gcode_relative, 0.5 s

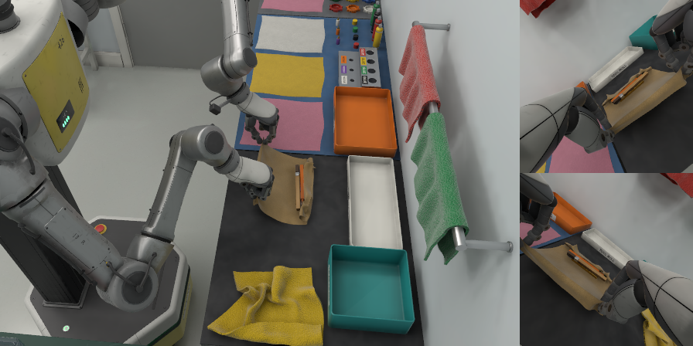R 543 -36 74, 2 0 -100, 100 4 2, 0, tips 17 43 134, 18 58 135, 7 49 68, -11 46 60. L 544 155 76, 2 0 -100, -99 12 -2, 0, tips 17 -43 132, 18 -58 133, 7 -49 67, -11 -46 60. Base. Camera 608 -766 1036, -5 64 -77, 100 7 0

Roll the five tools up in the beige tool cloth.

T1 G91 G1 X-17.5 Y0.5 Z-25.1 A-0.1 B0.5 C0.0 S0.0
T2 G91 G1 X-16.7 Y-0.4 Z-25.4 A0.0 B0.0 C0.0 S0.3
